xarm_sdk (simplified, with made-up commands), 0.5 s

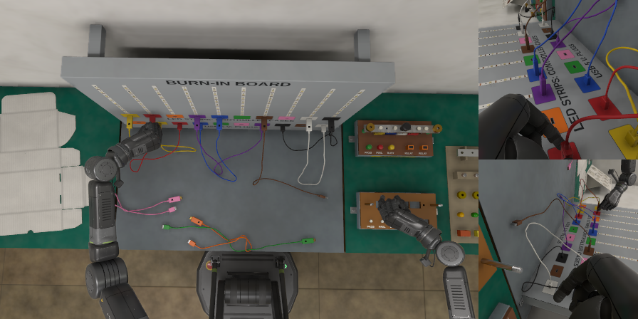R 407 -424 163, 81 0 -59, 0 100 0, 16, tips 15 25 124, 15 69 125, 6 43 74, -10 40 66, -21 39 59. L 628 330 186, 82 0 -57, 1 100 0, 5, tips 18 -32 124, 16 -58 125, 7 -45 62, -10 -44 55, -22 -42 51. Base. Camera 384 61 1275, 13 -1 -99, 1 -100 1
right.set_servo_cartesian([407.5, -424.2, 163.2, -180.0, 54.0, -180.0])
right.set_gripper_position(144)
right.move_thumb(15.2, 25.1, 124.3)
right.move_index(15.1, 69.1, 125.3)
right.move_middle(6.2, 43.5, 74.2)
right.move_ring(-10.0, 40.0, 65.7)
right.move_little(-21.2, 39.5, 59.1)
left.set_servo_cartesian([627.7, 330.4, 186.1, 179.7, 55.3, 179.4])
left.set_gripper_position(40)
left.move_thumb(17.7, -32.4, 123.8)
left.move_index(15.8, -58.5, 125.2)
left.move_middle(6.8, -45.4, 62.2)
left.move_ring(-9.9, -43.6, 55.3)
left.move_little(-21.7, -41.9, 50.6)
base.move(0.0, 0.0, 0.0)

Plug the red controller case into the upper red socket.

right.set_servo_cartesian([408.4, -423.6, 163.2, -179.9, 54.0, -180.0])
right.move_thumb(15.1, 24.7, 124.3)
right.move_index(14.6, 69.4, 125.0)
right.move_middle(6.0, 43.4, 73.8)
right.move_ring(-10.1, 40.0, 65.6)
right.move_little(-21.5, 39.5, 58.4)
left.set_servo_cartesian([628.2, 330.7, 186.4, 184.3, 55.1, 184.6])
left.set_gripper_position(0)
left.move_thumb(18.1, -58.0, 114.0)
left.move_index(21.4, -28.8, 110.1)
left.move_middle(6.8, -45.5, 62.2)
left.move_ring(-10.2, -43.1, 55.7)
left.move_little(-21.3, -41.9, 50.7)
base.move(0.3, 0.0, 0.0)
